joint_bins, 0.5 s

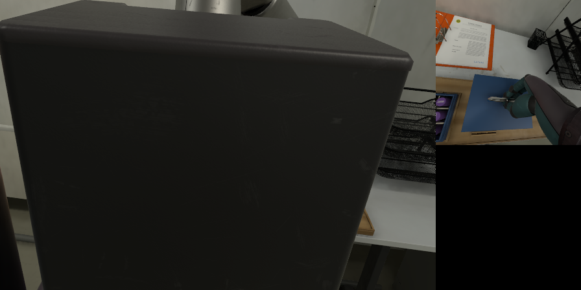R joints 2 40 -39 93 -126 -43 150, 553 -208 152, -12 33 -94, 83 -49 -28, 0, tips 15 45 122, 24 49 125, 6 46 123, -10 43 56, -22 42 51. Torso joints 626. Base. Camera -255 5 538, 90 -7 -44, -4 -100 8

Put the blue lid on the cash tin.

127 128 128 128 128 129 129 0 128 128 127 128 128 128 128 128 128 128 128 128 128 128 128 128 131 147 128
